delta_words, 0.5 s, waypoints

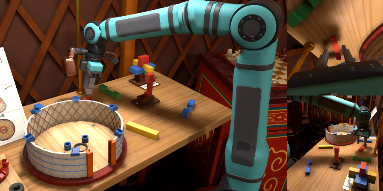R -183 539 1025, -18 98 -9, 43 -1 -90, 42. Camera 611, 3 48 88, 100 -7 0

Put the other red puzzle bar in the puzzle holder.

R right 38 down 15 away 19 tipnear 13 tipleft 28
